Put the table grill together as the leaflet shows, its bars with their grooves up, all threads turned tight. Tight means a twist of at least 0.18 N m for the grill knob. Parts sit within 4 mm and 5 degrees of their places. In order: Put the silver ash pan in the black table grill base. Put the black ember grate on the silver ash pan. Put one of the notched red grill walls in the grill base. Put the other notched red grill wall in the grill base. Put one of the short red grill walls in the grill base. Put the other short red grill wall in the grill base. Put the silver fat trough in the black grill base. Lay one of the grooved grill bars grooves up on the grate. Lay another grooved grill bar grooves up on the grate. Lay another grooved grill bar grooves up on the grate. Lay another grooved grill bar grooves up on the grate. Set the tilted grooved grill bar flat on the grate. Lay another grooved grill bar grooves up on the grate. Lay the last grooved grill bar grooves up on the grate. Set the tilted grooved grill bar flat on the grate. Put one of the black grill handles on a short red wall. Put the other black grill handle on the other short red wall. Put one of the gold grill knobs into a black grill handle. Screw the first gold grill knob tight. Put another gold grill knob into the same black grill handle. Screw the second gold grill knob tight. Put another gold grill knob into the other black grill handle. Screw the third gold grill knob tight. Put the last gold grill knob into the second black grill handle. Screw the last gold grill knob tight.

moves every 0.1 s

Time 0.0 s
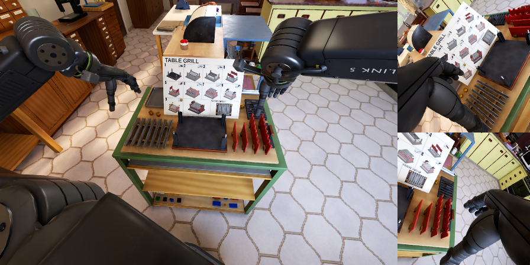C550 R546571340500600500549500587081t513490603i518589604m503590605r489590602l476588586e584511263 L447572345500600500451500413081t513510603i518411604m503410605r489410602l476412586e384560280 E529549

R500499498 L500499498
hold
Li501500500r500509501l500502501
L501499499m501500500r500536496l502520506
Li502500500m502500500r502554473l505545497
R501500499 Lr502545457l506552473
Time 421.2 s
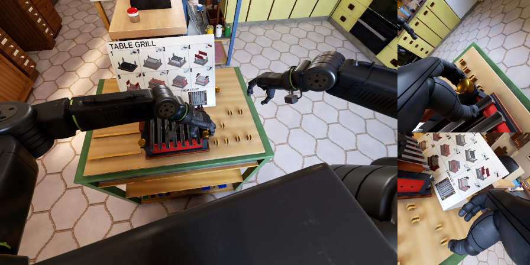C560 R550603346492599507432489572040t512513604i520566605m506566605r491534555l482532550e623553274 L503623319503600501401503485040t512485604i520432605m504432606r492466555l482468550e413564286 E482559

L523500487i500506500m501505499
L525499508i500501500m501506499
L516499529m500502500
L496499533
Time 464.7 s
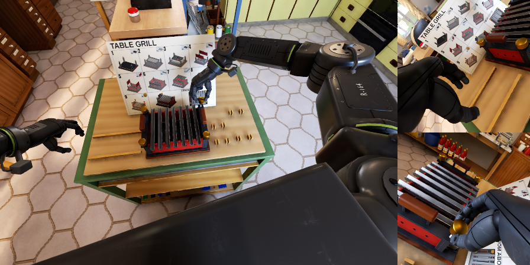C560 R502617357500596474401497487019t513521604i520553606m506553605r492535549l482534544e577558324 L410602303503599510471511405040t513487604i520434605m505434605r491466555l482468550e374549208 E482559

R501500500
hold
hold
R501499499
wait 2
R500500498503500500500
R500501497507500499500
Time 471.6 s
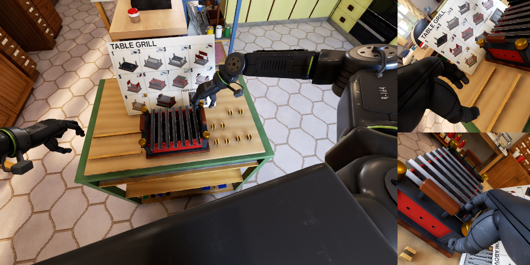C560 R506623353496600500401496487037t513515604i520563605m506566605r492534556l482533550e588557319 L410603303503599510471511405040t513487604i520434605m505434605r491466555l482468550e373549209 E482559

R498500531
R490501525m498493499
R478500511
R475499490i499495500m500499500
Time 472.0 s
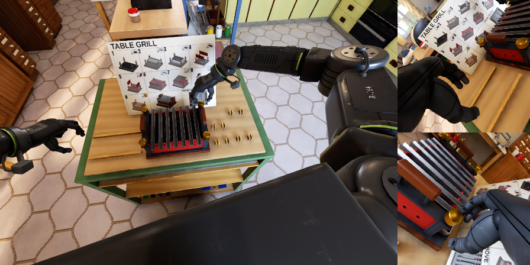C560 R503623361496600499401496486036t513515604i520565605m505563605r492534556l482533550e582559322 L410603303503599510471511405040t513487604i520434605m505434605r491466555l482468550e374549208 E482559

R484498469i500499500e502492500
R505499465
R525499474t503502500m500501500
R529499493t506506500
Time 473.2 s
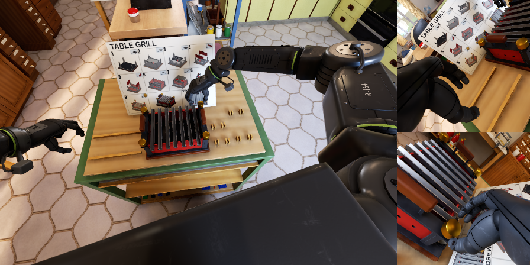C560 R499623357496600500401496487037t510513605i519563605m505563605r492534556l482533550e581557322 L410603303503599510471511405040t513487604i520434605m505434605r491466555l482468550e374549208 E482559

R525499474i500501500
R529499493t505506500
R520500513t501502500
R506501525
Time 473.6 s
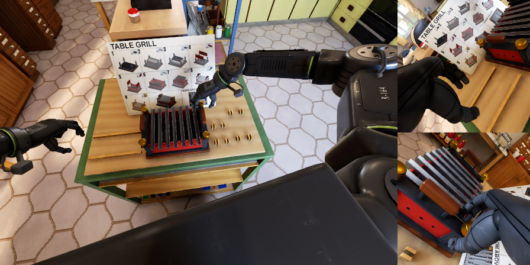C560 R506623353496600500401496487037t513515605i519564605m506566606r492534556l482533550e588557319 L410603303503599510471511405040t513487604i520434605m505434605r491466555l482468550e373549209 E482559

R498500531
R490500525m498493499e477501512
R478500511i499495500
R475499490m500499500
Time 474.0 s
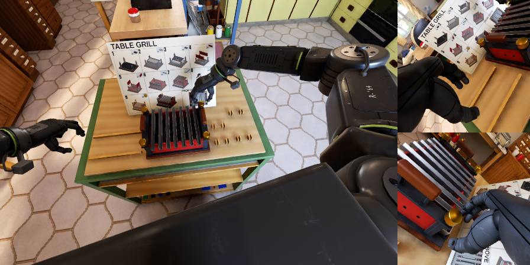C560 R503624361496600499401496486036t513515605i520565605m505563605r492534556l482533550e582558322 L410603303503599510471511405040t513487604i520434605m505434605r491466555l482468550e374549208 E482559

R485499469
R505498465
R525499474i500501500m500501500
R529499493t505506500
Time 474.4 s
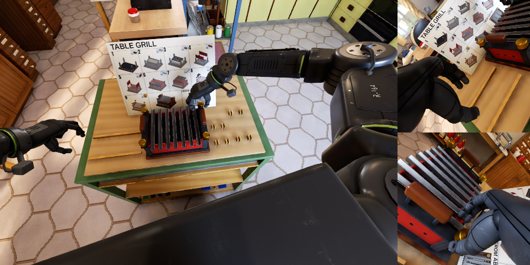C560 R502623352496600500401496487037t512513605i520563605m505563605r492534556l482533550e586556320 L410603303503599510471511405040t513487604i520434605m505434605r491466555l482468550e374549208 E482559

R519500513
R506500525t500501500e488502507
R498500531
R494500527m499493499
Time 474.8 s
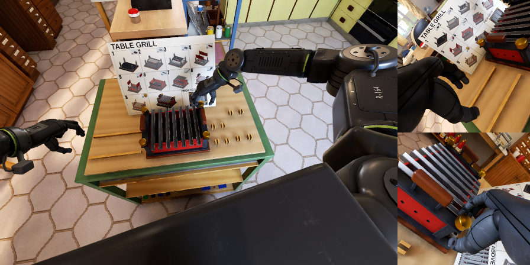C560 R506623358496600499401496486039t513515605i521568606m506567606r492534556l482533550e586557321 L410603303503599510471511405040t513487604i520434605m505434605r491466555l482468550e374549209 E482559

R489499516i499495500
R488499505i499494500m500499500
R491499498i500498500
hold
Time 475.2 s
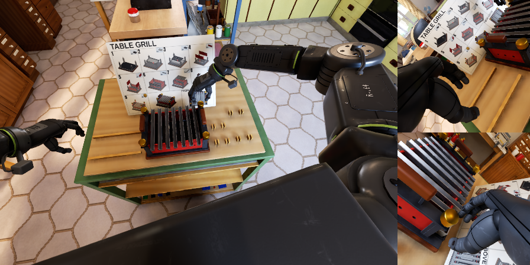C560 R502623361496600499401496487035t513515605i520563606m505563605r492534556l482533550e581558323 L410603303503599510471511405040t513487604i520434605m505434605r491466555l482468550e374549208 E482559

Ri500501500
hold
hold
R493499497
R487499491
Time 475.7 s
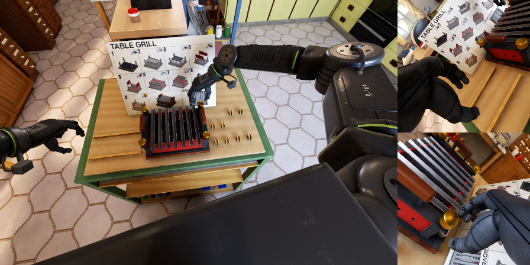C560 R501623361496600499401496487035t513515605i520564606m505563605r492534556l482533550e580558323 L410603303503599510471511405040t513487604i520434605m505434605r491466555l482468550e374549208 E482559

R490499476
R500499465e515492494
R518499470t501500500
R530499482t508505500
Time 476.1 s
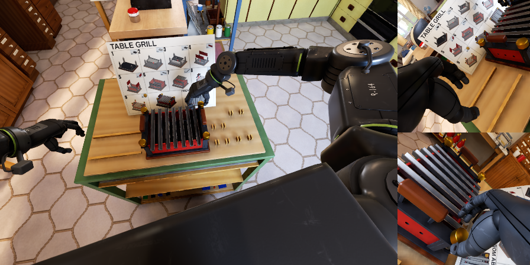C560 R500623352496600500401496486039t509511605i520564606m505563605r492534556l482533550e584556321 L410603302503599510471511405040t513487604i520434605m505434605r491466555l482468550e374549207 E482559

R526499503
R513500519t501501500
R501500528
R495500531
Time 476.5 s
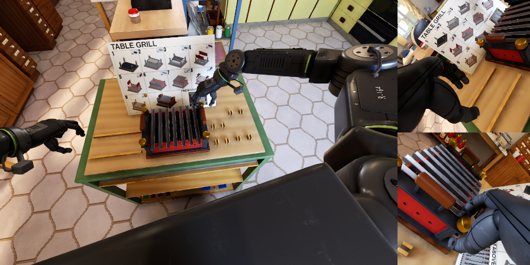C560 R506623357496600499401496486040t513515604i520566606m506570606r492534556l482533550e586557321 L410603303503599510471511405040t513487604i520434605m505434605r491466555l482468550e374549209 E482559

R484500519m499492499e478500511
R474500501i499494499m500497499
R478499478m500499500
R493498464i500499500m500501500
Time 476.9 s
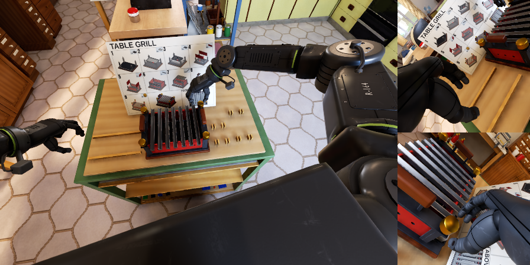C560 R499623358496600499401496486035t513515605i520563605m505562605r492534556l482533550e580556323 L410603303503599510471511405040t513487604i520434605m505434605r491466555l482468550e374549208 E482559

R516498469
R530499483
R526499504t503504500
R513500519t501501500e496503502
